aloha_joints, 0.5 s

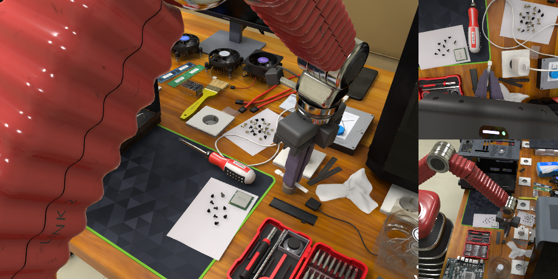R joints 5 39 93 8 47 -88, 631 -27 38, 2 10 -99, 98 -22 0, 7. Camera 94 -209 600, 62 44 -65, 57 -82 -1
[0.091, 0.688, 1.623, 0.142, 0.825, -1.535, 0.05]

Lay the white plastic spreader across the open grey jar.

[0.091, 0.685, 1.622, 0.142, 0.829, -1.534, 0.14]
